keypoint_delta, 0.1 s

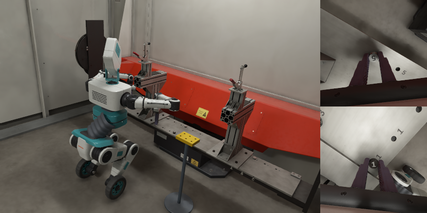R 41 1014 1917, 0 100 0, -21 0 -98, 24. L -262 1014 2412, 0 100 0, 100 0 -6, 24. Base. Camera 1043, 3 41 91, 100 -7 0

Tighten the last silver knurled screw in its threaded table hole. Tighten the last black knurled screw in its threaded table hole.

R499500501507500487493500512 L500500499490500492515500509 B500500500
